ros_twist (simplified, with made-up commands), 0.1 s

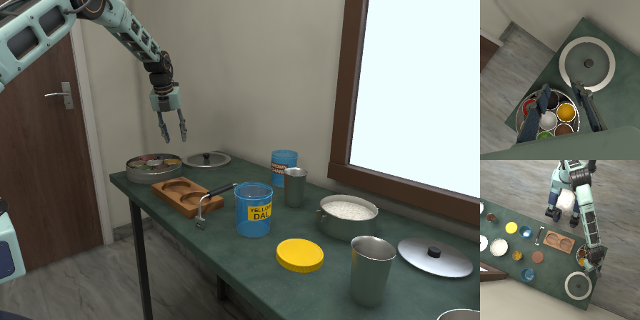R 647 357 120, 28 19 -94, 73 -68 8, 50. Camera 76 -593 375, 66 69 -31, 72 -69 0

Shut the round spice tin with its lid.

twist: {linear: {x: 0.167, y: -0.060, z: -0.020}, angular: {x: 0.34, y: -0.27, z: -0.50}}
gripper: {position: 0.050}
